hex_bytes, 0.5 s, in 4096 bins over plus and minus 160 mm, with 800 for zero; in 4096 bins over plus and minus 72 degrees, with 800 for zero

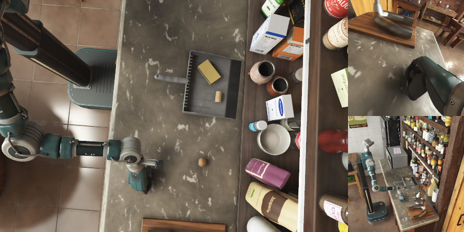R -79 1052 -160, 35 93 -9, -25 1 -97, 5, tips 18 33 106, 18 61 108, 7 43 74, -10 41 66, -21 39 60. Camera 1048, 1 100 9, 100 -1 0

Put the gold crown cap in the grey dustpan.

6168407448027F17F0F337F28018067F47FC7FD800800800800800800800800800
